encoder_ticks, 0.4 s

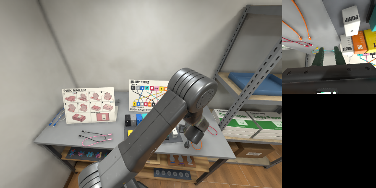R joints 98 55 84 82 32 61, 83 -599 105, 45 -57 -68, 77 64 -2, 28. Torso joints 538. Base. Head -38 39. Camera -103 -56 791, 62 -48 -62, -61 -79 0
3166,2676,2999,2982,2417,2748,28,538,0,0,2048,1620,2486

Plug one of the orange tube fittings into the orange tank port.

3189,2770,2879,3062,2385,2760,28,538,0,0,2048,1620,2486
